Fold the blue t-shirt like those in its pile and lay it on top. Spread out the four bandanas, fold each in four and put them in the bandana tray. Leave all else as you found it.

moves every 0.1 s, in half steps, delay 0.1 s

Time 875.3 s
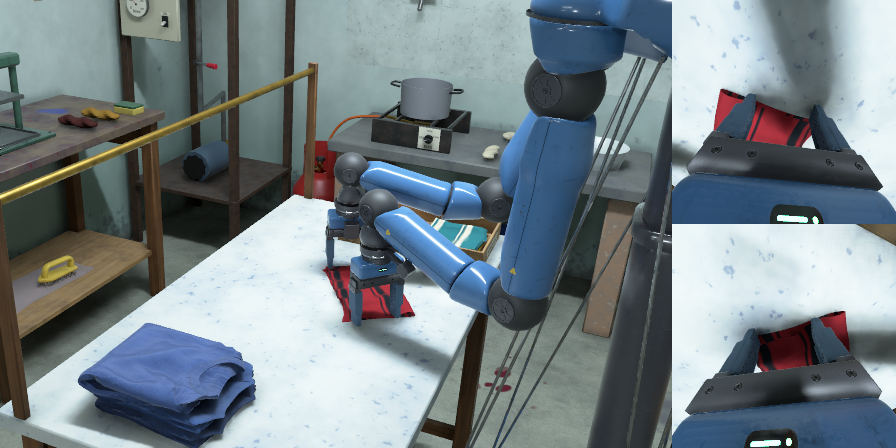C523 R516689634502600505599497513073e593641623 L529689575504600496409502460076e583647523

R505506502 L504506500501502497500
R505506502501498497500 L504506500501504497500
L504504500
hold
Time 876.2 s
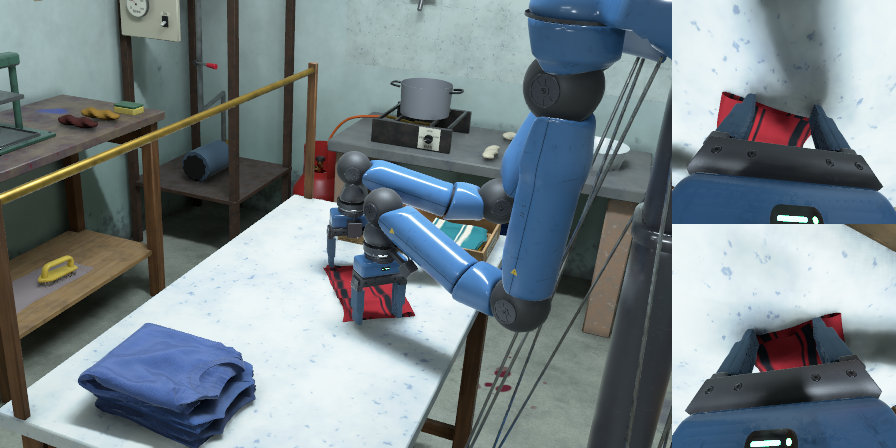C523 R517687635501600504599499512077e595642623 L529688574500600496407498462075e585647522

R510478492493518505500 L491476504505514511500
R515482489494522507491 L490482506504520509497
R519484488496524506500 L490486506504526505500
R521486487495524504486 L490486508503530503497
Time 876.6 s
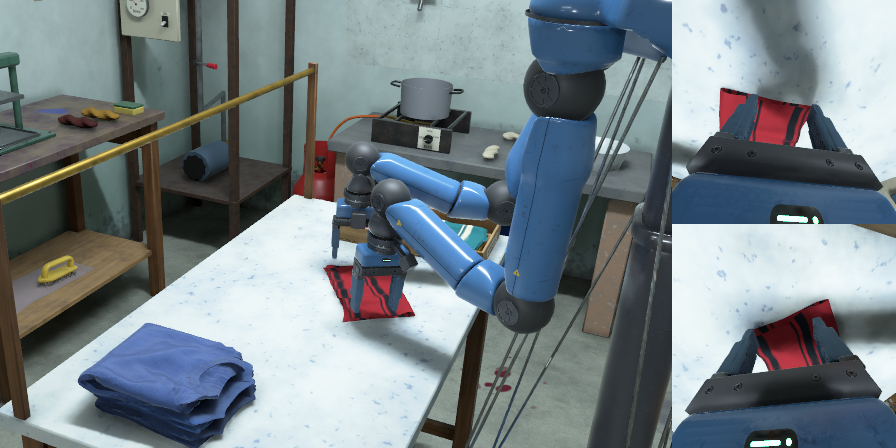C523 R519683633497600500600503500077e598643623 L528683575492600499404492472070e585647521

R523488486495526504500 L489488509502534504500
R523492486497526503497 L489490509502536504500
R522496485496524502500 L489494511502534504500
R518496486496524502497 L487496512501532502496
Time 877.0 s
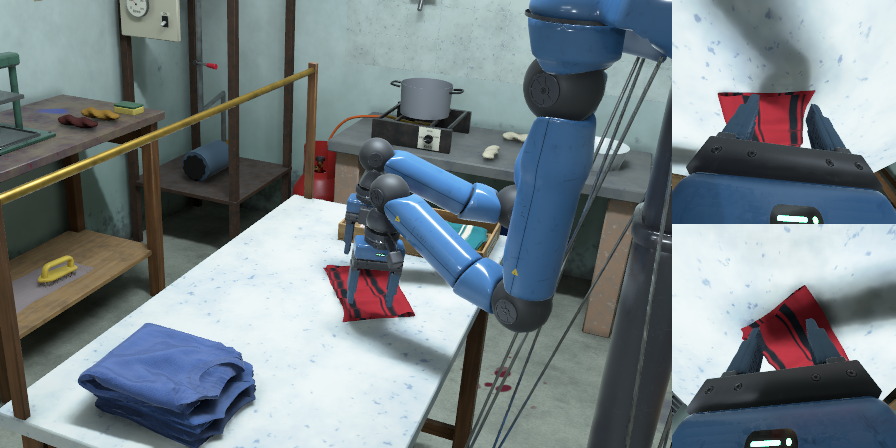C523 R524680630493600498598507480060e604644622 L525680577490599503401490497067e585647522

R514498486498526501500 L485498511498532501500
R512500487498526501500 L485500511498530501500
R509502485497524499500 L485500511499528498500
R508500484497524499496 L483500511499530498497
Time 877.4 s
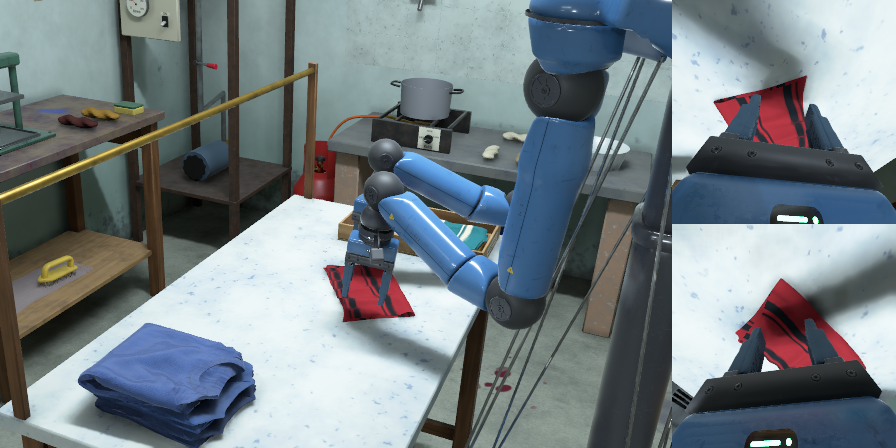C523 R527680627491600497592507461057e608645621 L522680580490599505403489521063e582647524

R508500482497526499500 L482500514499530498500
R506502482497526499500 L481500517499530498500
R506502482497526499500 L482500514499530498500
R506502482498526501497 L480498515499530498497
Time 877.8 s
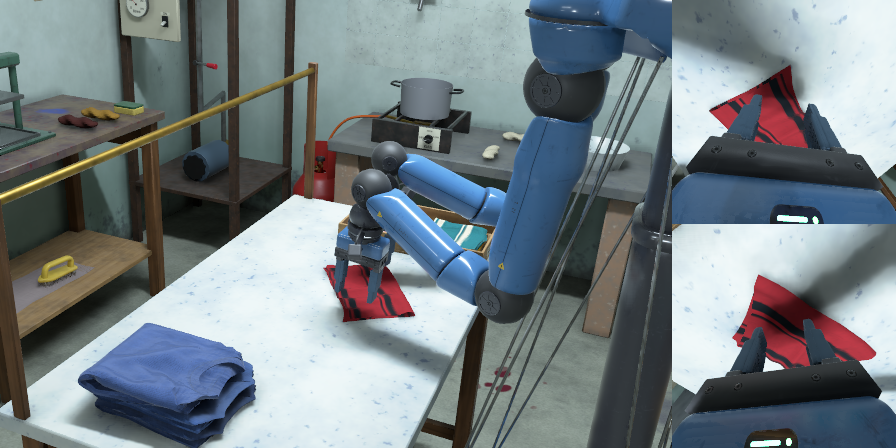C523 R529680623492600497582505444053e610646621 L518680583493600506410491543060e578647528

R503502481498526501500 L481500517499530498500
R503502481497524499500 L481500517499530498500
R503502481497524499500 L483498516498530496500
R503502481497524499496 L483498516498528496496
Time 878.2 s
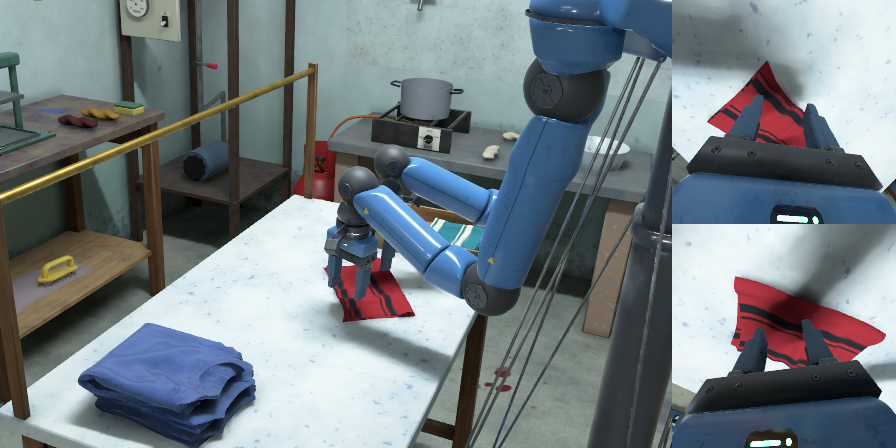C523 R530680618491600497568504427050e611646620 L513680587497600507425494566057e571645533

R503502481497524499500 L483500518499528498500
R503502481499524498500 L484502519497530499500
R502504480499524498500 L485502521497530499500
R502504480497524499496 L485504521497528499495
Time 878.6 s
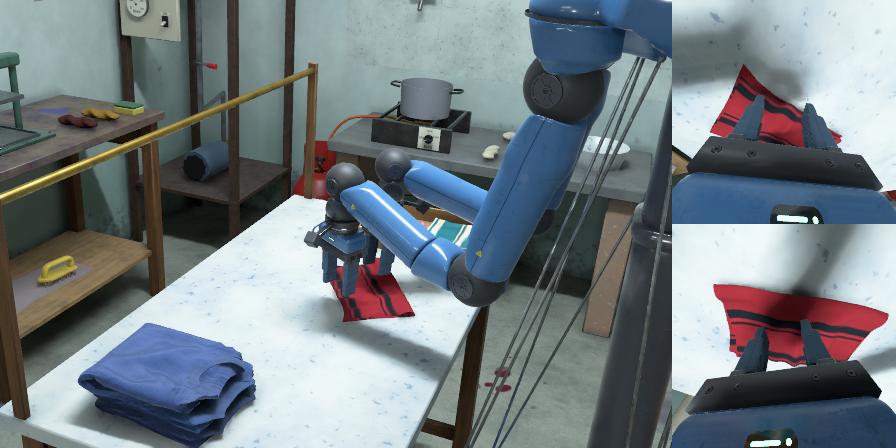C523 R530681615492600498555503416046e612646619 L510680590500600505439496579053e567644537

R501506480497524499500 L486506523497528499500
R501506480499524498500 L486506525497530499500
R501506480499520498500 L488504522497528499500
R499504483499518498500 L491504519498524501497
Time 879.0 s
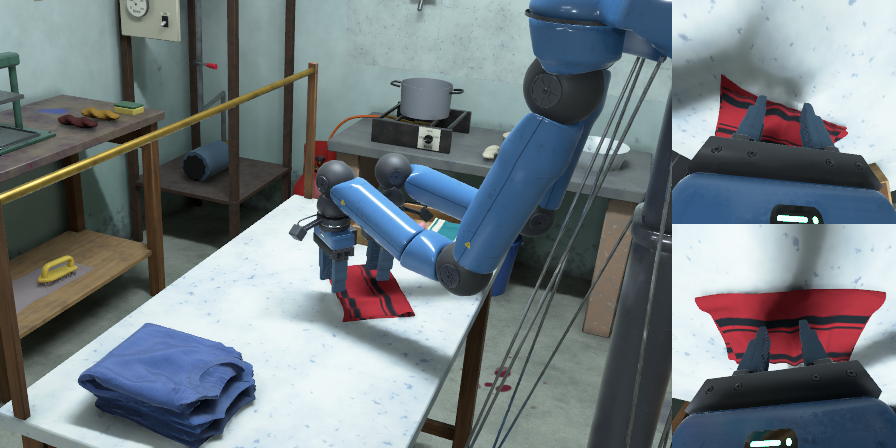C523 R531682610492600498538501407042e612646618 L507682596502600503459498591048e563642542

R499502487499514498500 L493504516500516500500
R499502492499510498497 L496502510500510500500
R500502496498504501497 L498500505500506500500
R500500500498500501497
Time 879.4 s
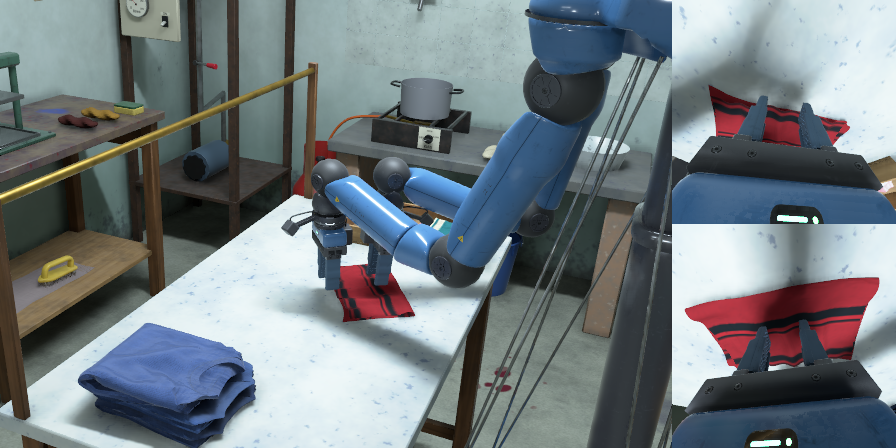C523 R530683607494600498527500404042e611646618 L505682599503600501473499596045e560640545

R500500500500500500497
hold
hold
hold
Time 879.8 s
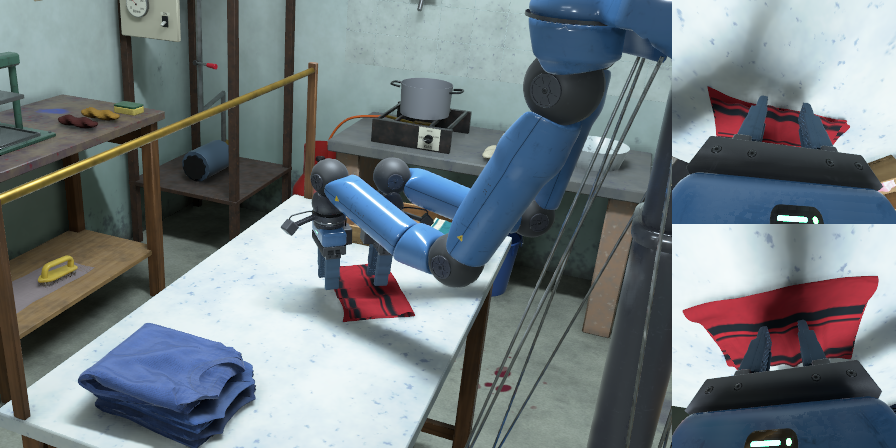C523 R530683607493600498527500404039e611646618 L505683599503600501473499596045e560640545

R504498500 L502500499
R508500503500500500506 L504502500500500500497
R510500504 L507502501
R514500503501500497510 L508502503498500501500
R519502503 L510506503
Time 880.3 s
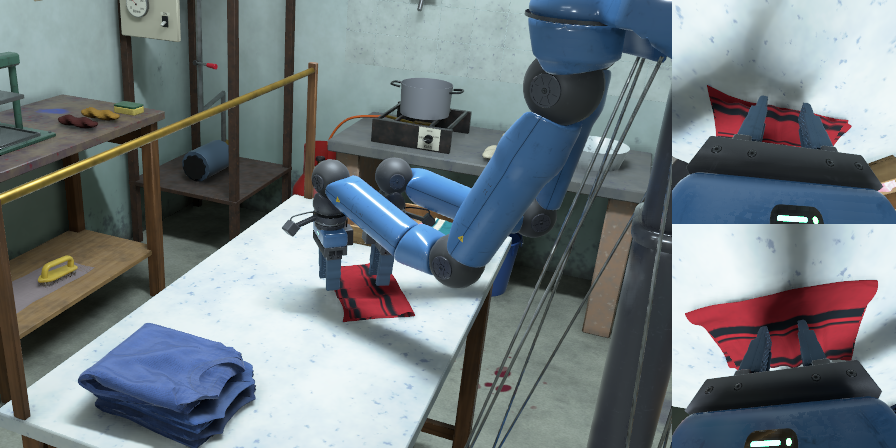C523 R532683607493600498527500404039e612646618 L506683599503600501473499596045e561640545

R521502504499500498513 L512508502
R521500504 L511508500501500502496
R519500505500500500504 L509510501501500502495
R522500506 L510512503
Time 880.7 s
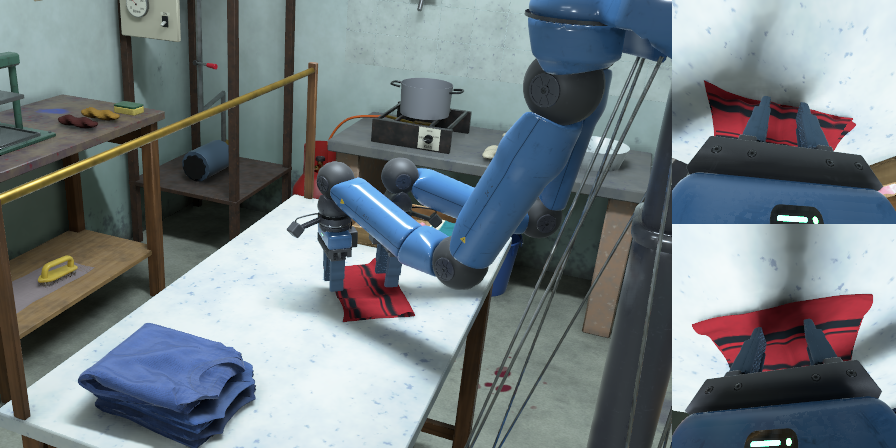C523 R536683608495600498527500404055e616647618 L508684600502600501473500596038e562641544

R520500507502500499504 L508512503
R518500506 L505512502
R514500503 L504510500
R512500502 L504508500
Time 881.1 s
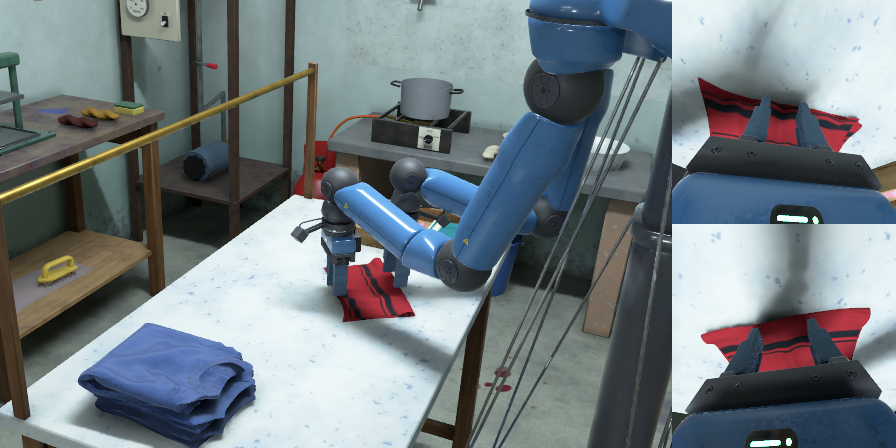C523 R541684610495600499527500404063e620647619 L509687600502600501473500596037e563641543

R509500501 L503506501
R504500500
L500500500500500500497
L500500500
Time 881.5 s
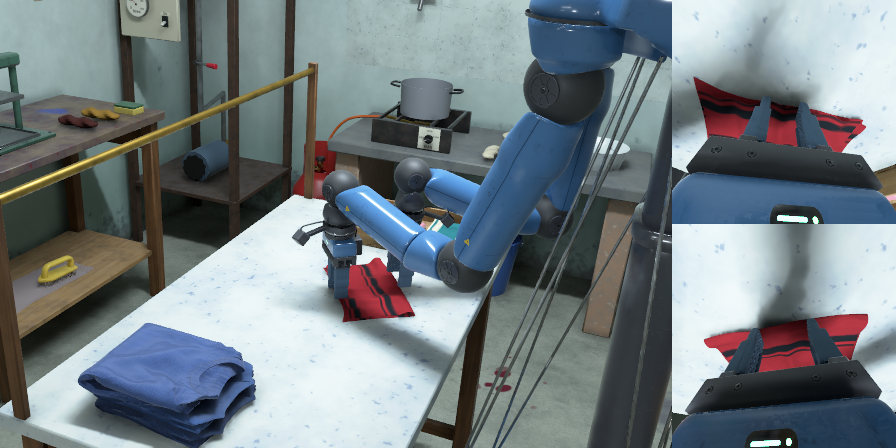C523 R542684610495600499527500404063e622647619 L510689600502600501473500596037e564642543

hold
L500500500500500500496
hold
L500500500500500500503
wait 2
L502498499500500500497
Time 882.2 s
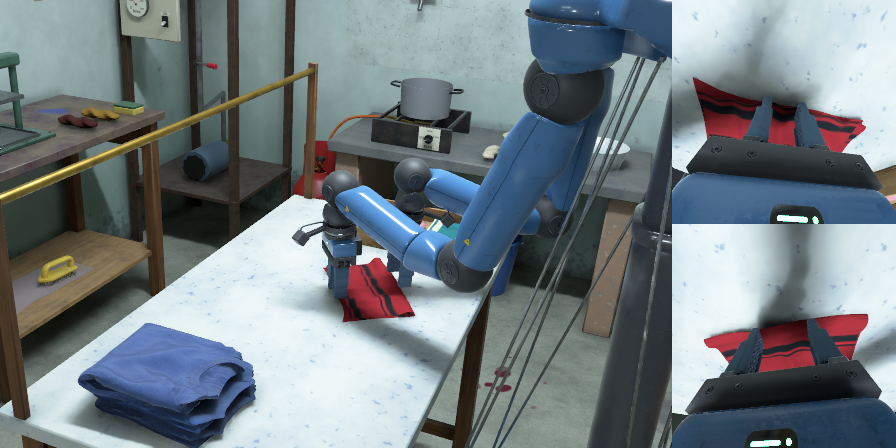C523 R542684610495600499527500404063e622647619 L510689601502600501473500596033e564641543

hold
L500500500
hold
hold
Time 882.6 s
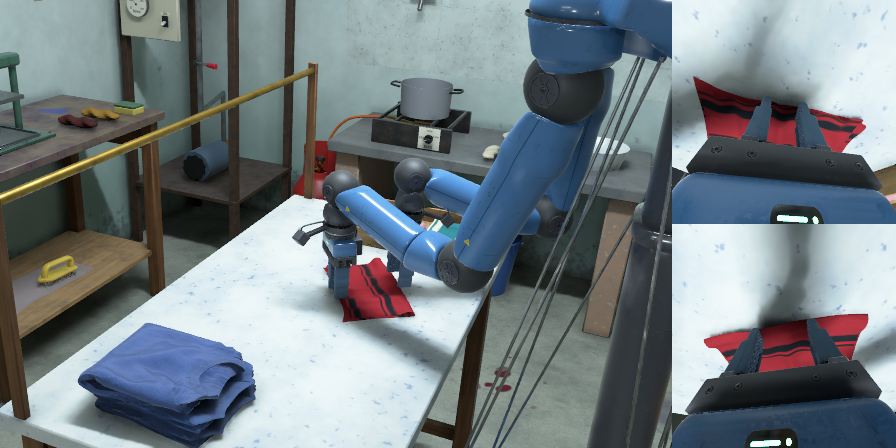C523 R542684610495600499527500404063e622647619 L510689601502600501473500596030e564641543

hold
L500498500500500500497
hold
L500500500500500500496
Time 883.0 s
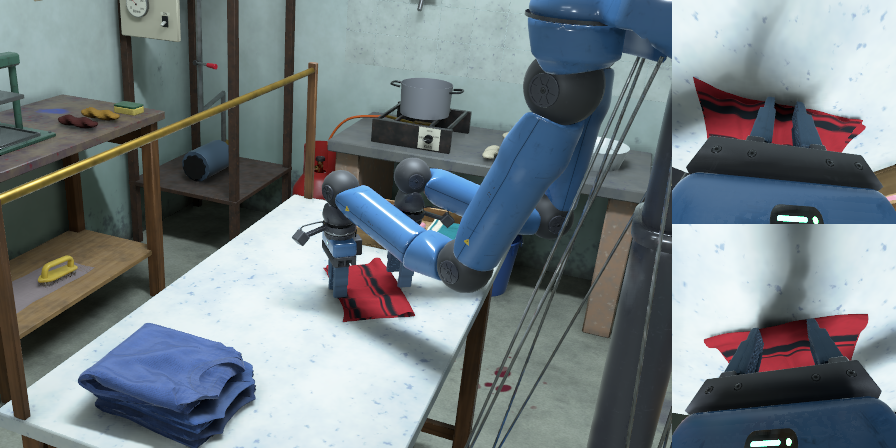C523 R542684610495600499527500404063e622647619 L510689601502600501473500596027e564641543

hold
hold
hold
L502500499500500500496
hold
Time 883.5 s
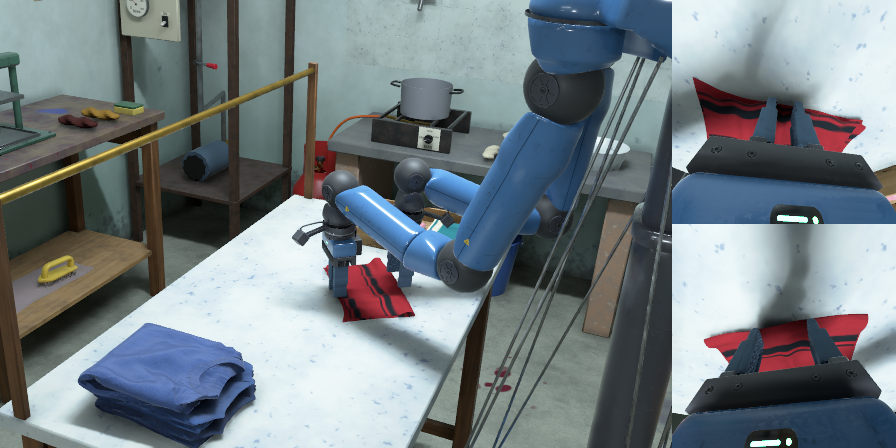C523 R542684610495600499527500404063e622647619 L510689601502600501473500596019e564641543

hold
L500498500
L500498500500500500496
hold
hold
